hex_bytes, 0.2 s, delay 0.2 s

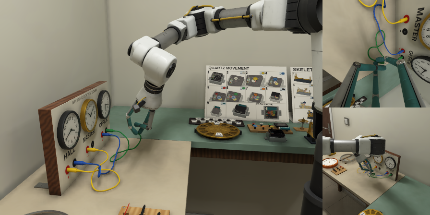R -82 337 871, -28 87 41, -49 -50 72, 14, tips 0 28 181, 7 1 198, -6 0 198. Camera 433, 0 27 96, 100 0 0

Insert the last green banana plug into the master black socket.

8AD84286D7FA9535D8D3A800800800800800800800800800
